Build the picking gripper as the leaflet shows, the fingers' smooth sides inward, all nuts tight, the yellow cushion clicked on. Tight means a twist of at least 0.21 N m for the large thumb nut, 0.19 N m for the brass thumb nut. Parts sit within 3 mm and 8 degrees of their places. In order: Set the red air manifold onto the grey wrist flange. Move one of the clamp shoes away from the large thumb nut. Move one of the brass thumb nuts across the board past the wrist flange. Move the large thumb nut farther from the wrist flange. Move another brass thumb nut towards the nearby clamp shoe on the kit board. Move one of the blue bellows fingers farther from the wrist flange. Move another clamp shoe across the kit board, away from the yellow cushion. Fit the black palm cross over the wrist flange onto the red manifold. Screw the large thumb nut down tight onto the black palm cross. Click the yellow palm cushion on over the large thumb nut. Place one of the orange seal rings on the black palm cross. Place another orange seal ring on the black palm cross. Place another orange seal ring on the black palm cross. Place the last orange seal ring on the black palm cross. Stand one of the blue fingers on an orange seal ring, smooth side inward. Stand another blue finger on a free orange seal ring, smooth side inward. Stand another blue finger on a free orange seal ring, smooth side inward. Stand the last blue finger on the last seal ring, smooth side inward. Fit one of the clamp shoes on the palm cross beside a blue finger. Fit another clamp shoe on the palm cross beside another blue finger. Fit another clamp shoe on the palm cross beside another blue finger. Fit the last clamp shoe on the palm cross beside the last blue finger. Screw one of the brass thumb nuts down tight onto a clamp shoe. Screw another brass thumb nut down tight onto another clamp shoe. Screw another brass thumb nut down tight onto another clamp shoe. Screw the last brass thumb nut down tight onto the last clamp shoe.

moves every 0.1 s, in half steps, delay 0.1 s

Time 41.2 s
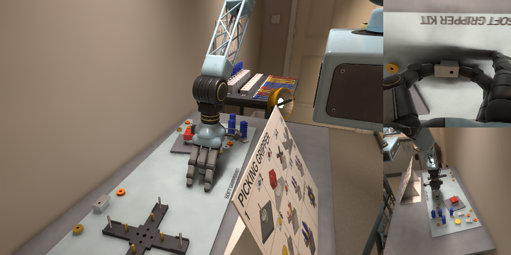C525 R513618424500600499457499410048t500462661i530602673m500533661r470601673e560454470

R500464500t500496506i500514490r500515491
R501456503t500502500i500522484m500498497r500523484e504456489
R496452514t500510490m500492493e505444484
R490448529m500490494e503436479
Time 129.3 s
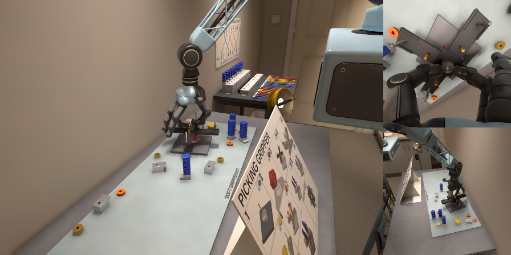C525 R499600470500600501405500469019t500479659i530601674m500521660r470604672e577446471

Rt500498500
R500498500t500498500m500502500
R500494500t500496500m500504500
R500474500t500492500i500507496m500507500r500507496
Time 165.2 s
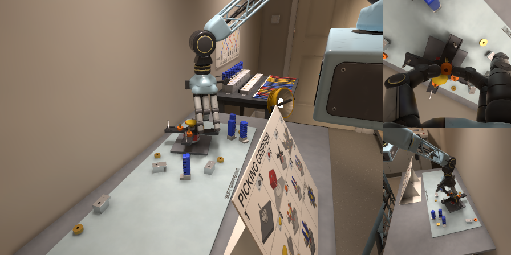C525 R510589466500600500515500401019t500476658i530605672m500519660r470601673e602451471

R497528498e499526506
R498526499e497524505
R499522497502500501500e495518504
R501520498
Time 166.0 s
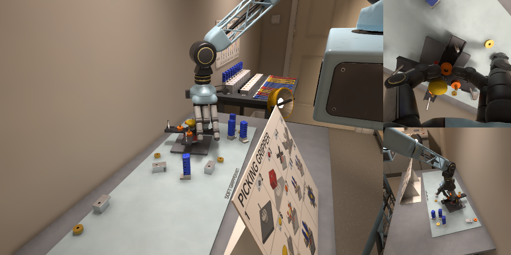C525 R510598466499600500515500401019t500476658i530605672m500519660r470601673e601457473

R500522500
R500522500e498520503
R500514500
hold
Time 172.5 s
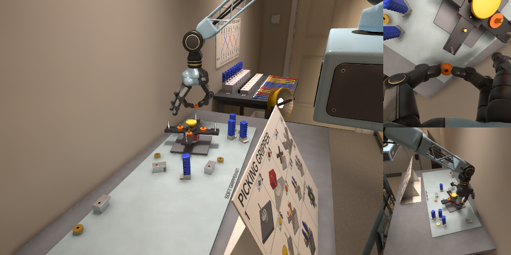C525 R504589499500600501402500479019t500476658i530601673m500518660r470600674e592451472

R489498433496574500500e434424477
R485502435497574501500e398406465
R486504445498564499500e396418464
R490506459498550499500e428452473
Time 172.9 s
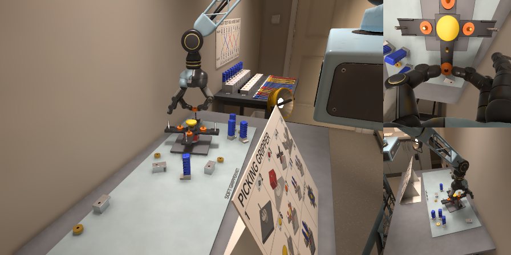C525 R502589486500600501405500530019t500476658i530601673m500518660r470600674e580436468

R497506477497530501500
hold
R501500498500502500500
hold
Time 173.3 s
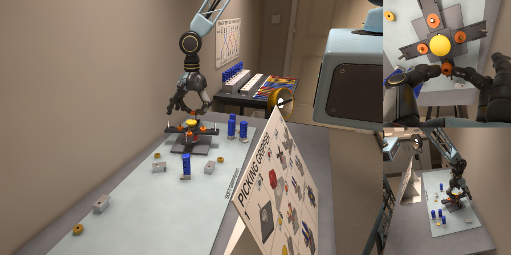C525 R501589481500600500415500552019t500476658i530601673m500518660r470600674e570430464

R498500499
hold
hold
R500510500
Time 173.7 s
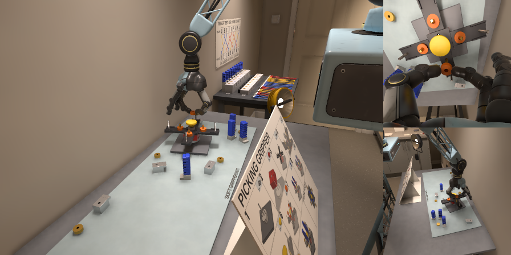C525 R501589480500600500415500553019t500476658i530601673m500518660r470600674e570430464

R501520503498498499500
R502526504
R502524504
R501520503
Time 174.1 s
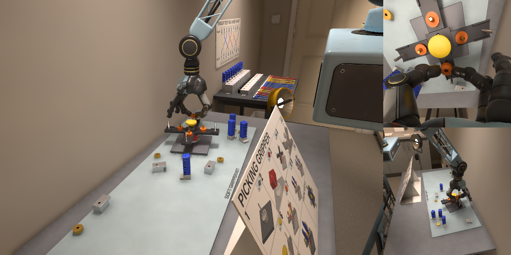C525 R501593481500600499415501552019t500476658i530601673m500518660r470600674e569433465

R499516502
R500516500
R500518500
R501520498e494516506
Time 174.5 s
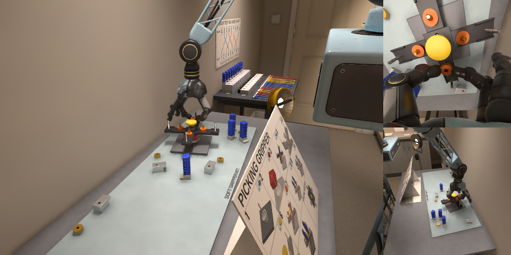C525 R501597481500600499414501552019t500476658i530601673m500518660r470600674e568435466

R500520500e494516506
R500522500e494516506
R500520500e492516505
R500514500e496510502
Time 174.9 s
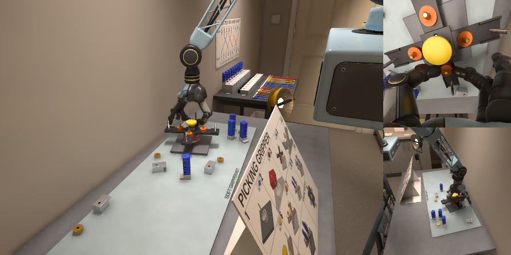C525 R501602481500600499415501552019t500476658i530601673m500519660r470600674e567438467

R500504500e497504501
hold
hold
R500500500t500502499m500496499
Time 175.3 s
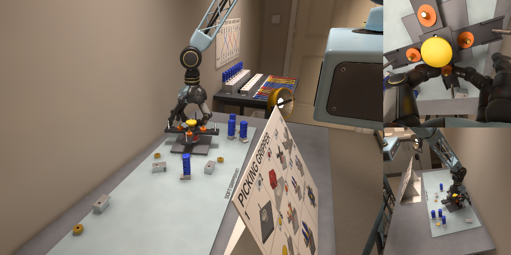C525 R501603481500600499414501552019t500476658i530601673m500519660r470600674e566440467

Rt500501500m500499500
Rt500499500m500501500
R500500500
R500498500t500499500m500501500
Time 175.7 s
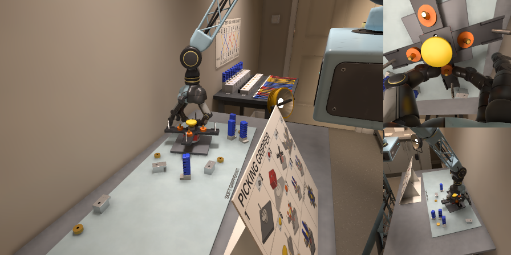C525 R501602481500600500414501552021t500475658i530601673m500520660r470600674e566440467

R500494500t500499500m500501500
R500476500t500496500m500503500
R500458500t500493500i500508496m500508500r500508496
R500448500i500515491r500515491e518466490
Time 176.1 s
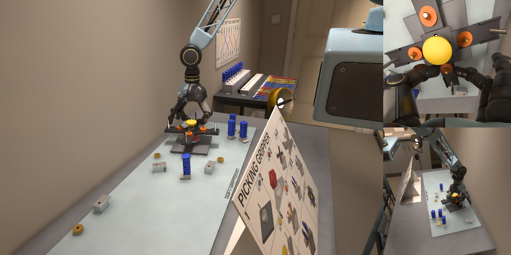C525 R501599481500600500414500552026t500473658i530601673m500522660r470600673e567438467

R501452498t500497500i500516489r500518488e520470491
R500470500t500499500i500513490r500515489e513482494
Ri500510492r500510492e504494498
Rr500506495
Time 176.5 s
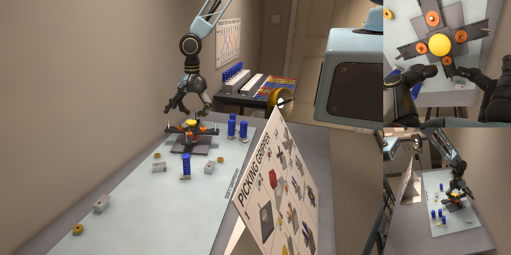C525 R501591481500600500415500552036t500469658i530619661m500529660r470620661e570432465

Ri500504497
hold
Re518514509
Re537528515
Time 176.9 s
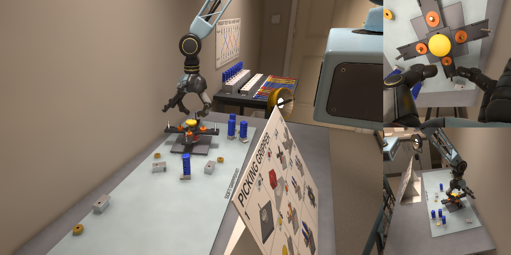C525 R501592481500600500414501552037t500469658i530625657m500529660r470624657e570432465

R502500501e549536520
Re549540520
Re547542519
Re548546517
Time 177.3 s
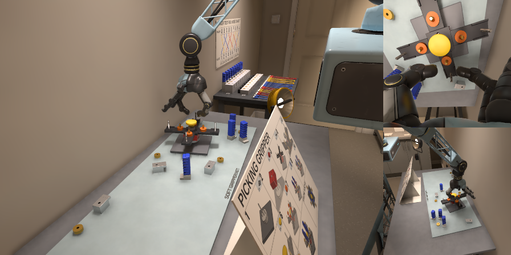C525 R501591481500600499414501552037t500469658i530625657m500529660r470624657e578438468

R502500501e549548515
Re547550514
Re546552513
Re544556512
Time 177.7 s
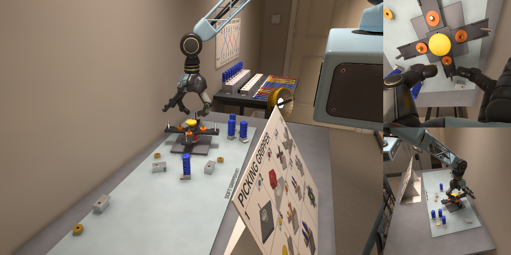C525 R501591481500600499414501552037t500469658i530625657m500529660r470624657e588448472

Re545560511
R500500500e542562508
Re538562506
Re539564505
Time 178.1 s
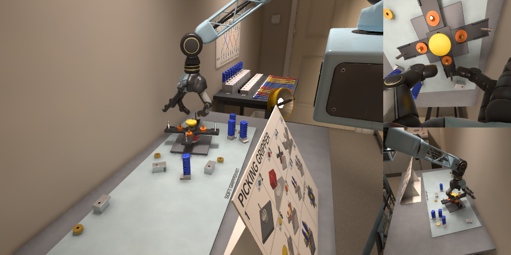C525 R501591481500600499414501552037t500469658i530625657m500529660r470624657e597460474

Re540568503
Re537572501
hold
R500500500
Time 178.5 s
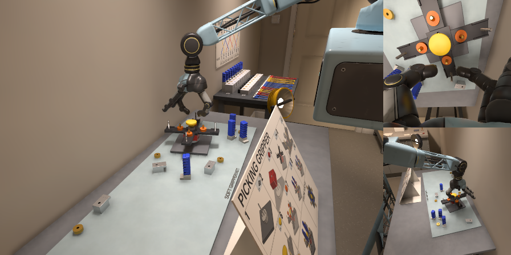C525 R501591481500600499414501552037t500469658i530625657m500529660r470624657e605474475

hold
hold
R500500500500502500500
hold
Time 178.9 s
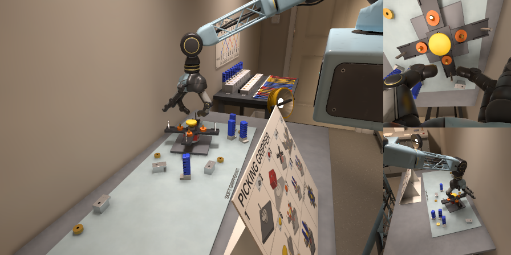C525 R501591481500600499414501552037t500469658i530625657m500529660r470624657e606475475

hold
R510500499500510500500t500499500m500501500
R523498497500526500500
R541496494500546500500
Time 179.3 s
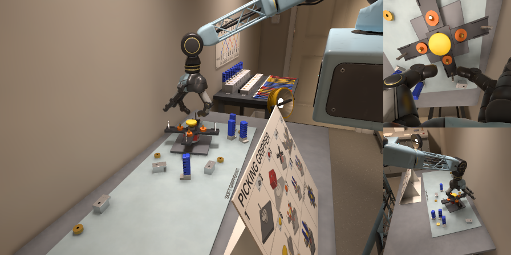C525 R502591481500600500417501556037t500469658i530625657m500529660r470624657e606475474

R555494493500562500500
R567494493500578500500
R575494491500586500500
R580496492498590499500e612580472
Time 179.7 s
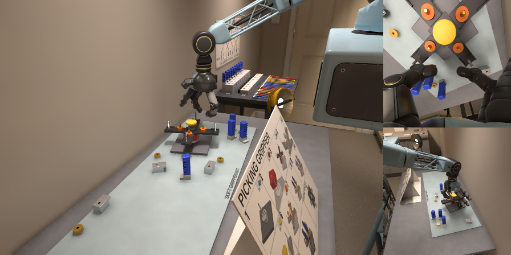C525 R514590480500600500452500588038t500468658i530625657m500530660r470624657e615470472

R580498492498590499500
R586502493497598501500e622602456
R586500493500600500500e603554457
R579502489500594500500e583530459
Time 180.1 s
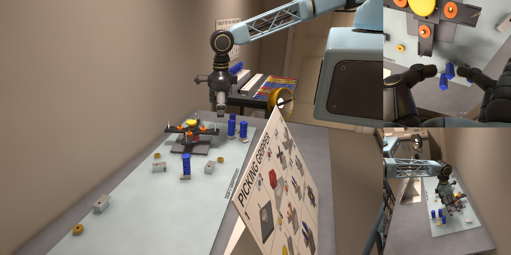C525 R530590478499600499515501599038t500468658i530625657m500530660r470624657e636482466

R580504492498594499500e577516457
R577504492498588499500e572516457
R569512490498578499500e560516461
R551516493500560500500e545518468
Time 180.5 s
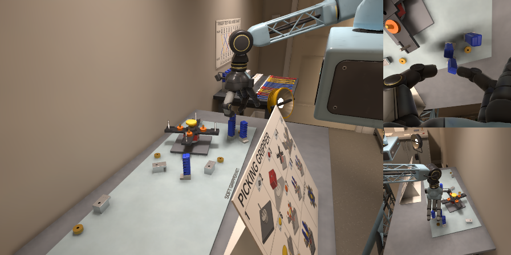C525 R546591476499600500572501570038t500468658i530625657m500530660r470624657e653487457

R534518497500542500500e529516478
R520524498498522499500e513516489
R507526500499508497500e501518498
R500520500e496512502
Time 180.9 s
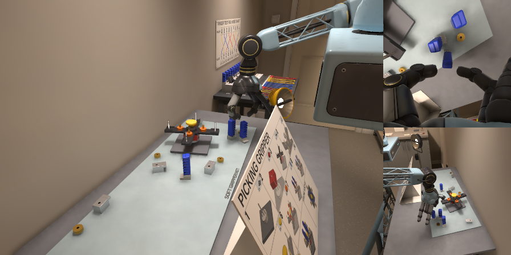C525 R552595475499600499588501548038t500468658i530625657m500530660r470624657e660490452

hold
R500500500
hold
hold
R501502498
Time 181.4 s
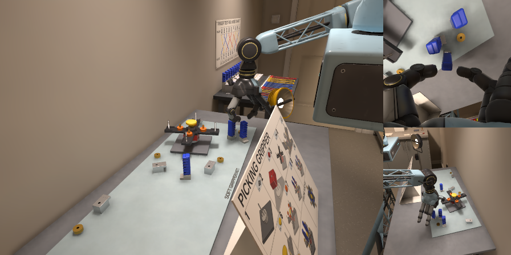C525 R552597475500600500588500548038t500468658i530625657m500530660r470624657e659492452

R502504497
R502506497
R502508497502498501500
R502518497
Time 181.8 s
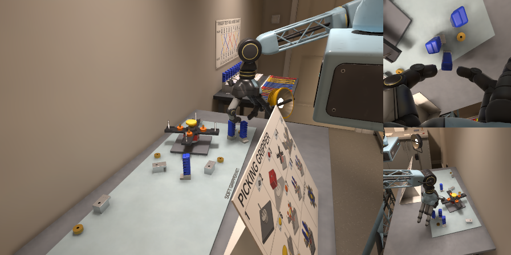C525 R553598475500600500587500549038t500468658i530625657m500530660r470624657e659492452

R502532497
R500542500e497532498
R500544500t500501500m500499500
R500532500t500505500m500495500
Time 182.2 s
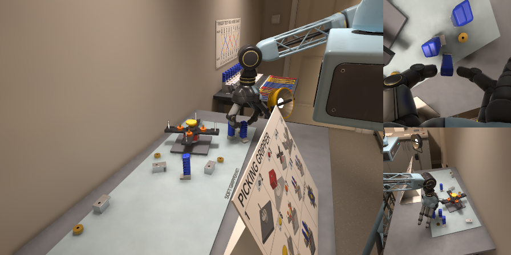C525 R553605475500600500587500549038t500468658i530625657m500530660r470624657e659495452

R500514500t500506500
Rm500495500
Rt500503500m500495499
Rt500502500m500495500
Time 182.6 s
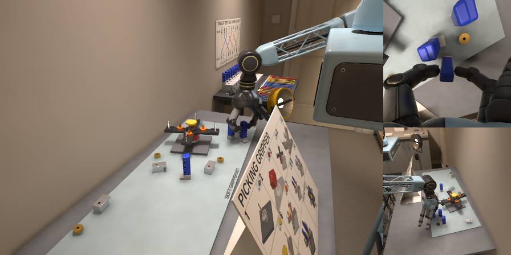C525 R553608475500600500587500549028t500473658i530625657m500524660r470624657e659498452

Rt500503500m500495500
Rt500503500m500499500
Rt500500499m500498499
Rt500501498i500497503m500495497r500495505
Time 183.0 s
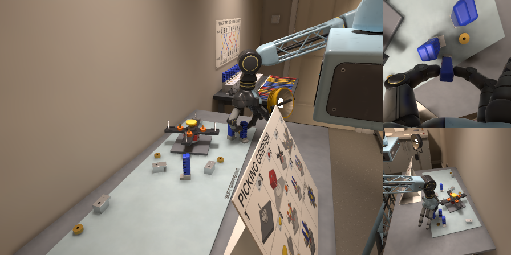C525 R553608475500600500587500549023t500475658i530625657m500521661r470624657e659498452

Rt500501498i500491507m500494497r500493506
R500486500t500503499i500491508m500494498r500493506
R500468500i500492506r500492506
R500448500t500504499i500492506r500492506e508474498
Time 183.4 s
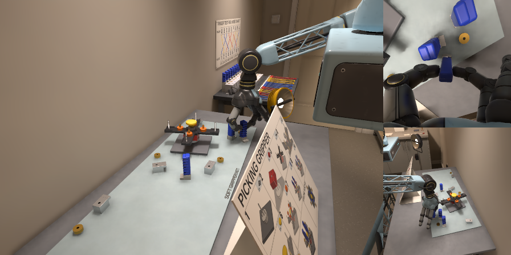C525 R553606475500600500587500549021t500475657i530616664m500519659r470617663e659498452

R500436500i500492505m500495498r500492506
R500430500t500504499i500492505r500492505
R498424499i500492505m500494498r500493504e507450500
R485428498497492501500i500492505e494460506
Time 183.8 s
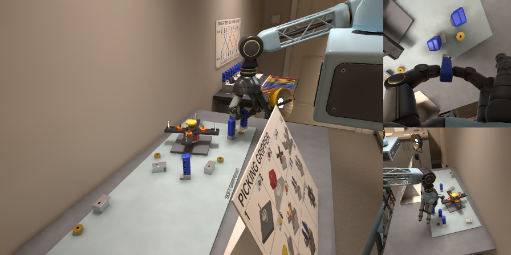C525 R553593475500600501587500549019t500476657i530607670m500519660r470607671e660490452

R468432499497480501500r500494503
R439446501500464500500e452468534
R414458500500450500500r500494503e430480547
R400474496500442500500e413488553
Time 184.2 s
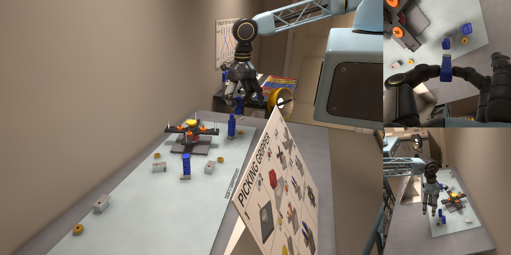C525 R544580474499600500577500564018t500476658i530600675m500518660r470601674e657482455

R399484498500440500500r500496502e407494551
R402492497500440500500e409500548
R402496497500440500500e403502542
R415502498500450500500t500504499m500494498r500498501e419506534
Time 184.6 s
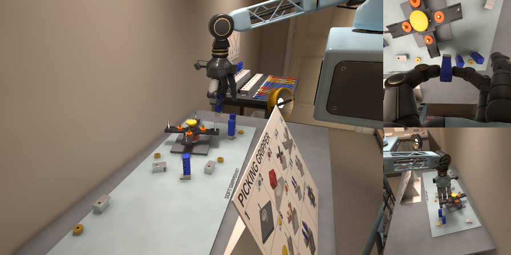C525 R524577474500600500543501590018t500476658i530600675m500518660r470597676e638480465

R434504498502462501500
R462502498502478501500
hold
R498500499499498502500
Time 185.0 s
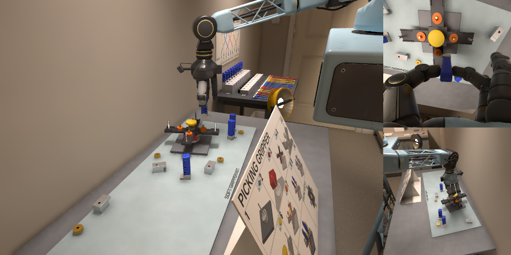C525 R512578474500600500520500598018t500477658i530600675m500518660r470595676e624480470

hold
hold
R497504486502500501500
R496510472502500504500
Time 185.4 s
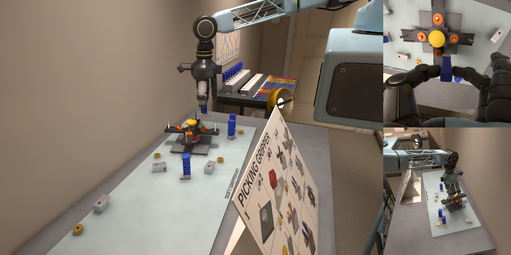C525 R512578474499600499520501598018t500477658i530600675m500518660r470595676e624481470

R496514463
R497514466501500503500
R497512477
R499508490e505516499
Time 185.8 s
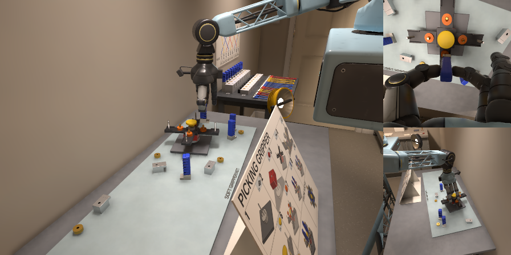C525 R511581467497600501520500598018t500477658i530600675m500518660r470595676e624481470

R501508498e503518502
R500512500e503514499
R499514502e497506501
R499512502e497506501
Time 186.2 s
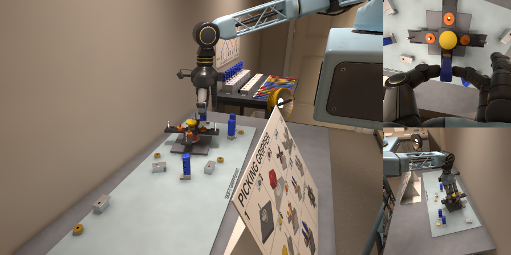C525 R511583466497600500520500598018t500477658i530600675m500518660r470595677e624484470

R500510500e500508500
R500510500
R500514500
R498516499
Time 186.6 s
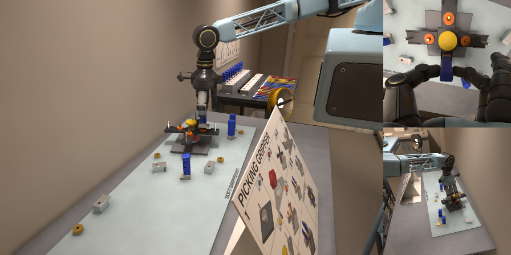C525 R511585467497600500520500598019t500476658i530600675m500519661r470595677e624486470

R498512499
R500504500
hold
hold
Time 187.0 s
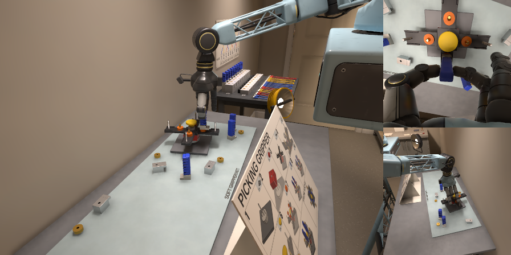C525 R511587466497600500520500598020t500476658i530600675m500519661r470595677e623486470

R500502500t500503499m500494497
R500500500t500501500m500498499
Rt500499500m500499500
Rm500501500
Rt500499500
Rt500499500m500501500
R500500500t500497500m500503500
R500494500t500493501i500508495m500508500r500510495
R500476500t500491500i500514491m500510499r500517491e503490499
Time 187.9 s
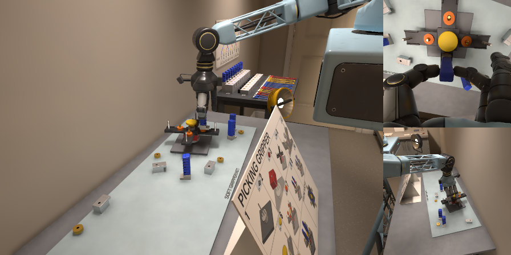C525 R511587467497600500520500598025t500473658i530600675m500522661r470595677e624486470

R500456500t500495499i500518487m500506499r500517490e505480499
R501444498t500499499i500514490r500513491e504466500
R502442501500496500500t500501500i500511491
R517458515501482498500i500507494r500508494e517472494
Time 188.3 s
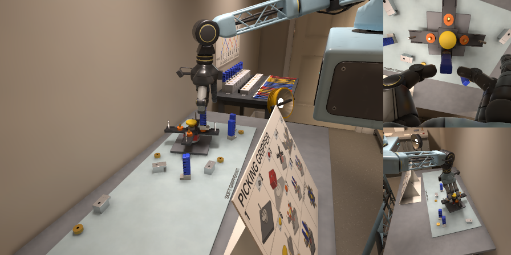C525 R511579466497600501520500598040t500467657i530617663m500530660r470612668e625482470

R533476531501466498500e532482489
R550498546500450500500r500505496e542494483
R557510553500440500500i500501499r500505496e546494481
R561518555501436498500r500505496e546498481
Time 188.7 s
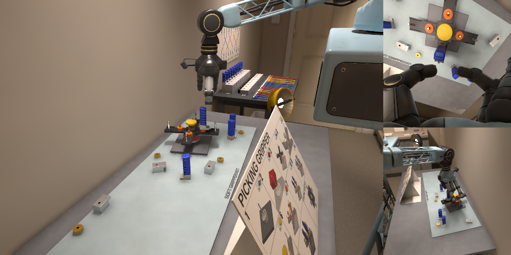C525 R517574472498600501498499600039t500468658i530624657m500530660r470618663e630477468

R561526557501436498500r500505496e541500482
R561534557501436498500r500504496e538504483
R562540556501436498500e530484485
R561542555503436499500r500503497e518470490
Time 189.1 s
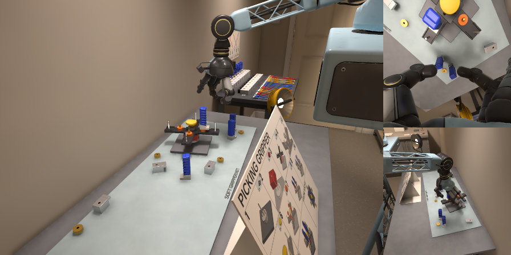C525 R529579483498600499454500589039t500468658i530624657m500530660r470622659e639478464

R561544555504436498500r500503497e514482492
R554550551503442499500e520510491
R545556541501454498500e516530493
R527552525501472498500e503530499
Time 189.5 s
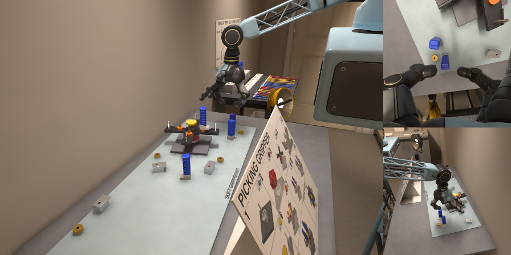C525 R541588494499600499420500560039t500468658i530624657m500530660r470621661e643475462

R509544508r500503497e499524502
R500528500
hold
R500500500r500503497
